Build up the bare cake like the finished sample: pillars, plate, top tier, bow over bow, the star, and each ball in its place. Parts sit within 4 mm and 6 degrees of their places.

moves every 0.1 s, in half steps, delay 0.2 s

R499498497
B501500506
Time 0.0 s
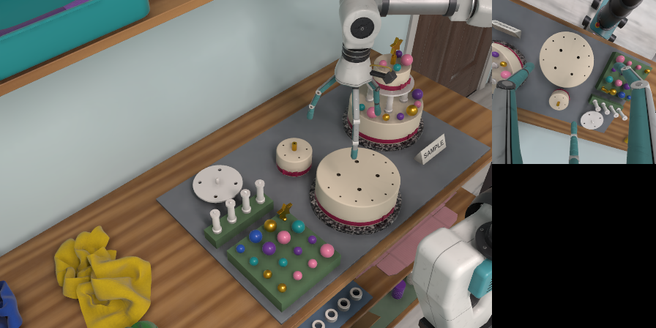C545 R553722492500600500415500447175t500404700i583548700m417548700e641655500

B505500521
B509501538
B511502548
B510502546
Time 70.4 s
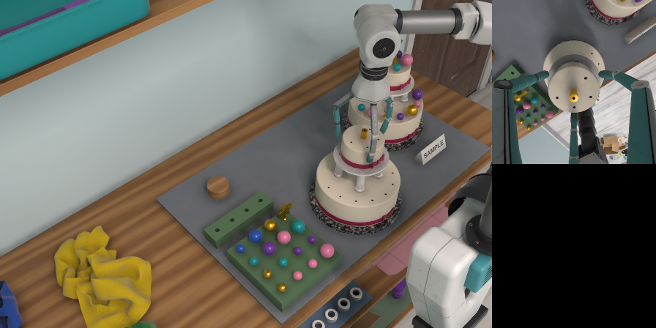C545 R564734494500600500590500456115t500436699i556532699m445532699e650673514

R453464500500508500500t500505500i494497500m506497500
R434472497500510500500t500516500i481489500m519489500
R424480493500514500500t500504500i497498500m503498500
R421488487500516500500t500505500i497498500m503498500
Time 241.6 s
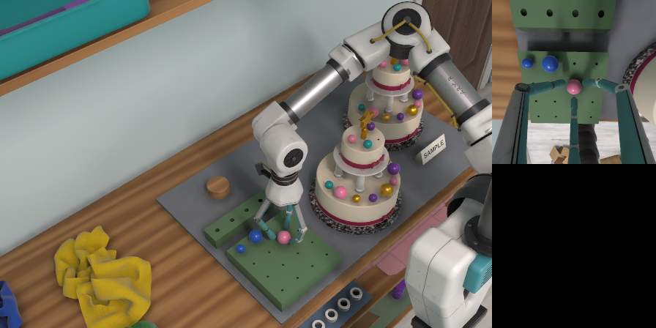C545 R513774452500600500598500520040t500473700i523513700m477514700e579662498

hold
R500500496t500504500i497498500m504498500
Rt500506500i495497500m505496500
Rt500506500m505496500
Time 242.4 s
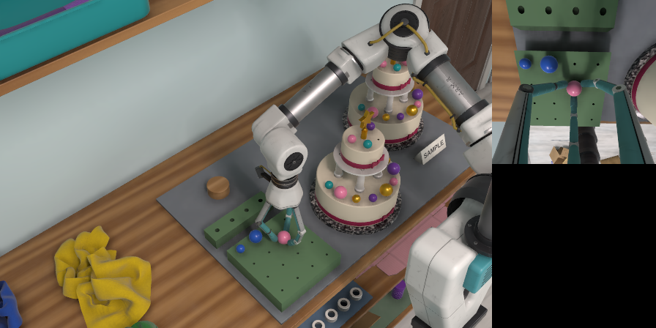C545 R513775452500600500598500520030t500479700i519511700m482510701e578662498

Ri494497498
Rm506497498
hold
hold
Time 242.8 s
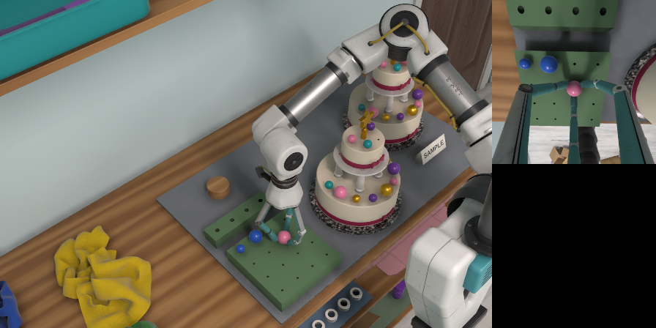C545 R513775452500600500598500520029t500480699i519511699m482510700e578662498

R499486497
R499474497
R499454497
R501442498
R509434501500498500500e529468499
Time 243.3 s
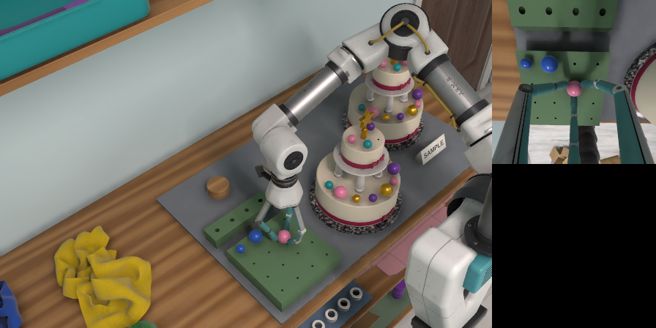C545 R513773452500600500598500520029t500480699i519511699m482510700e579661498

R518434504
R537434513500496500500
R556430520501496498500
R576424530501492498500
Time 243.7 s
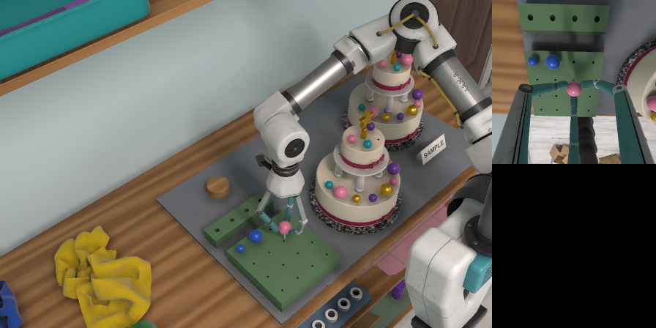C545 R515763453500600500598500521029t500480699i519511699m482510700e585655498

R593416536501490498500t500503499i495496498m507498498
R603412539500488500500
R606410541500488500500e641478523
R606410541500488500500
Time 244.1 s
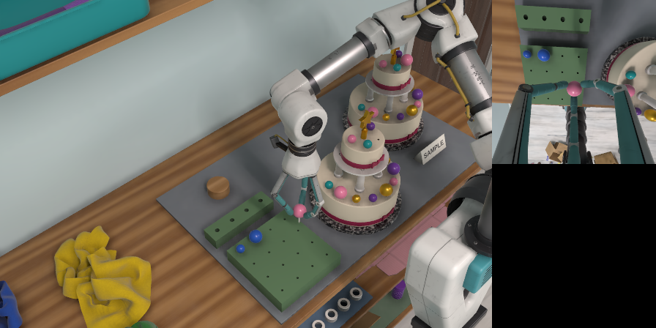C545 R526751458500600500597500525029t500480699i519511699m482511700e602650502

R606408541501488498500
R606408541499486497500
R607410544499486497500e640510506
R606412549499486497500t500504499i494497499m505496498e638518500
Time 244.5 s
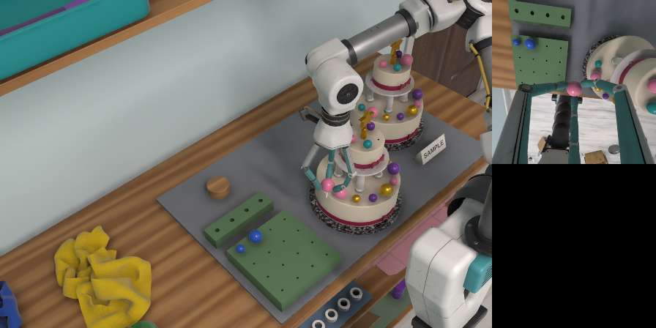C545 R544737465499600500595501531029t500479699i519510699m483511700e625649504

R605416555501486498500e633526497
R601424564501486498500e626538497
R593436574501486498500e614546497
R579454579501488498500e594550499
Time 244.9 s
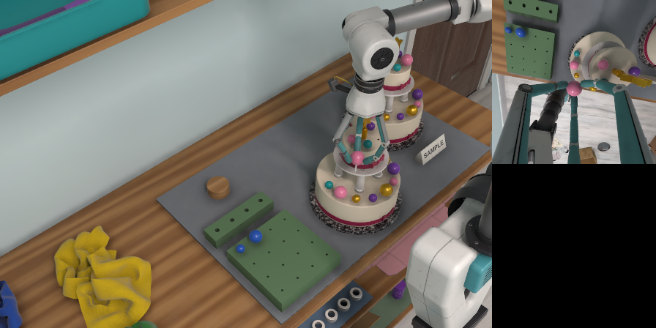C545 R561723474499600500592501539029t500479699i519510700m482510699e647652504

R562472578501490498500e573548500
R542488566
R526500549
R512504526
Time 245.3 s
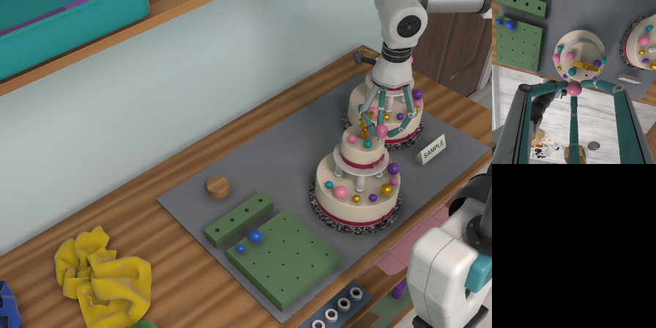C545 R573716486499600499589501545029t500479699i519510700m482510699e660659504

hold
R501500503
hold
hold
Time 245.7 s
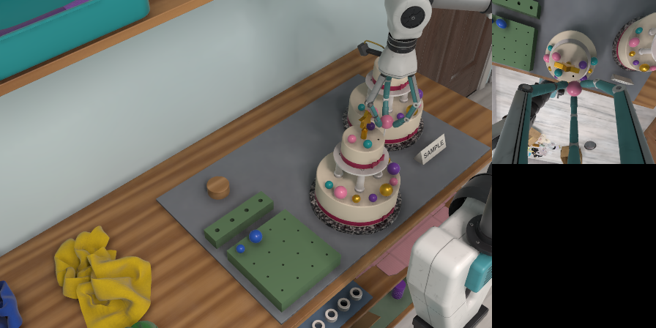C545 R576716491500600500589500545029t500479699i519510700m482510699e662661504

hold
R492504498
R487510499
R482514498
R484514500
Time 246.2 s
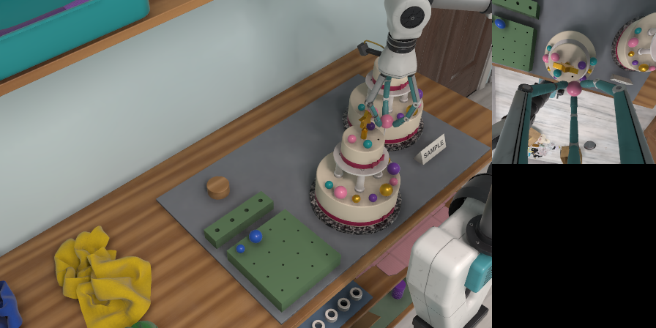C545 R575717492500600500589500545029t500479699i519510700m482510699e661661505

R489512498i493497498m506498498
R495512497
R498512496
R499512497
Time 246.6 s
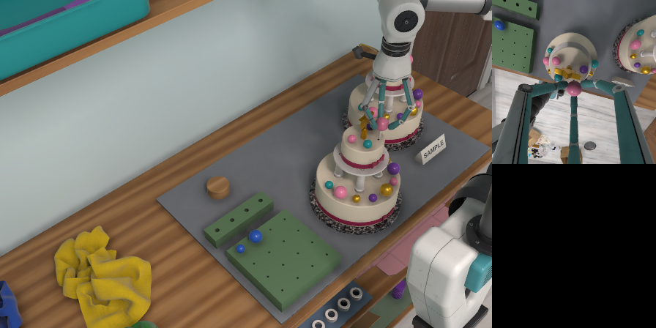C545 R573719492500600500589500545029t500480699i519511700m482511699e659661505

R499508497
hold
hold
hold
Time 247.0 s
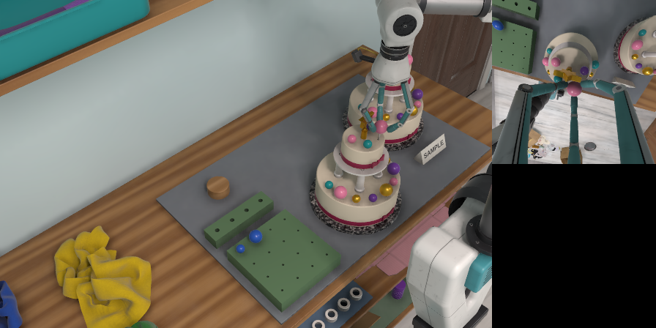C545 R573721492500600500589500545029t500480699i519511700m482511699e659662506

R500512496
R500524496
R500532496
R499530497t500503499i495497498m504498499
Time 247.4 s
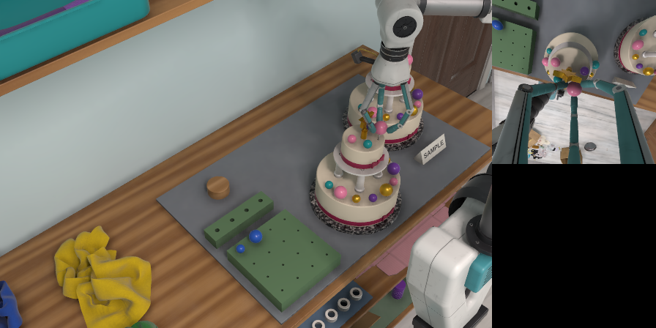C545 R573723492500600500589500545029t500480699i519511700m482511699e660663506

Rt500501500i498499500m501499500e507508500
Rt500499500i501500500m499500500
Rt500498500i501501500m499501500
Rt500498500i502501500m499501500
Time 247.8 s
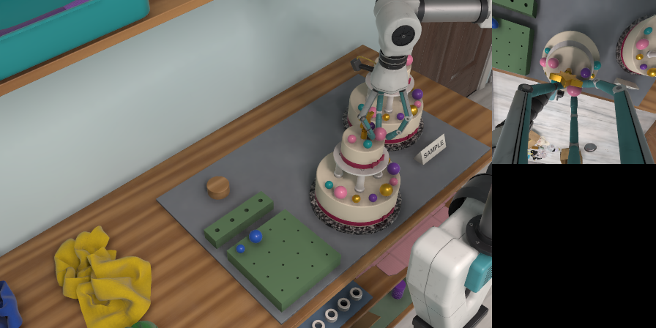C545 R573727492500600500589500545031t500479699i519511700m481511700e660664506

Rt500498500i502501500m498502500
Rt500498500i502501500
Rt500498500m498501500
hold
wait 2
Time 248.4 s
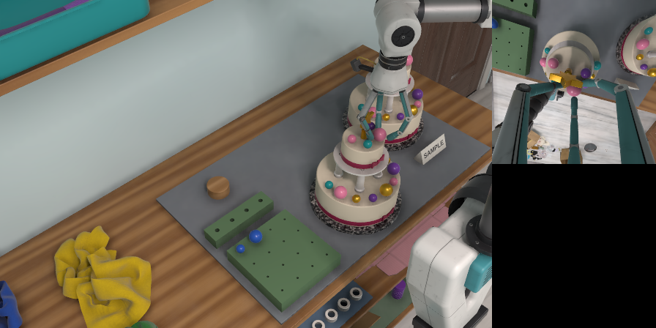C545 R573727492500600500589500545038t500475699i522513700m478513700e660663506

R500486496
R500472496
R502458492
R507450488t500497500i502501500m497501500
R523454474t500496500i503502500
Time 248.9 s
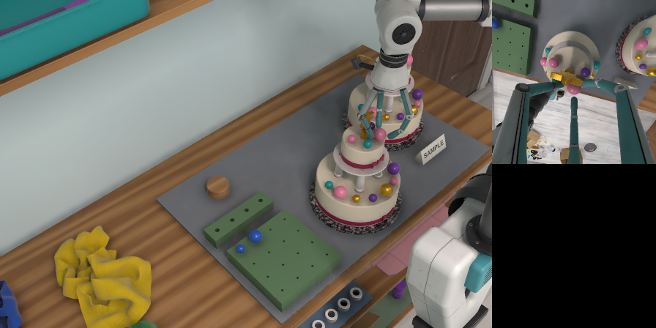C545 R573724492500600500589500545038t500475699i522513700m478513700e660663506

R541460457t500498500i502501500
R557468441t500494500i506503500m495503500e549506481
R566474430t500497500i502501500m498501500
R570480428t500493500i506504500m494504500
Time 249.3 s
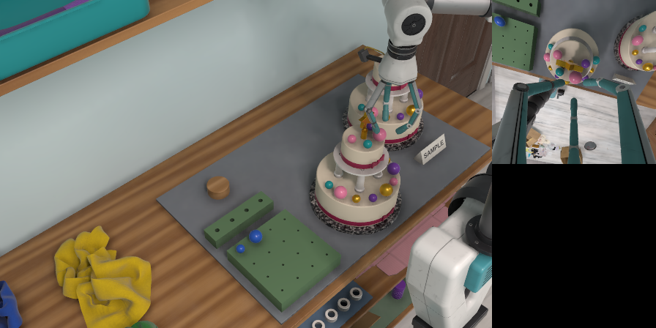C545 R578718487499600500589500545046t500471699i525515700m475515700e664662504

R573486427t500498500i502501500m498501500
R572490429t500493500i506504500m494504500
R567492433t500490500i509505500m491505500
R553500444t500489500i510506500m490506500e542524486
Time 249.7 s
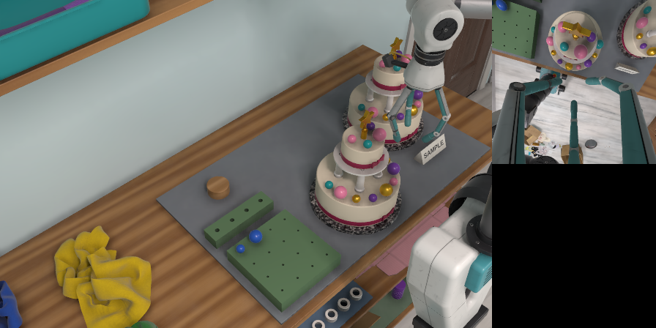C545 R590715476499600500589500545057t500465699i530518700m470517700e672664501

R539506459
R523508474
hold
hold
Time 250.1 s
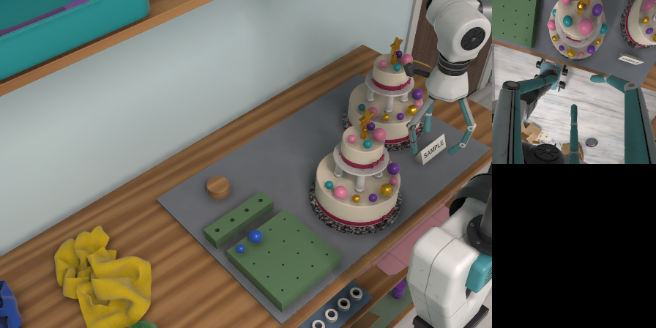C545 R597716469499600500589500545079t500454699i540523700m460523700e677667499

hold
hold
hold
hold
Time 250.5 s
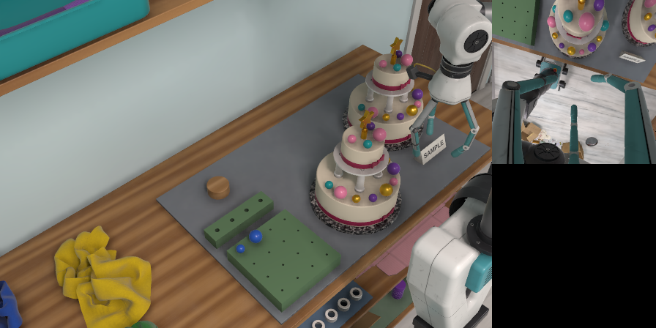C545 R598716468500600500589500545080t500454699i540523700m460523700e677667499

hold
hold
hold
hold
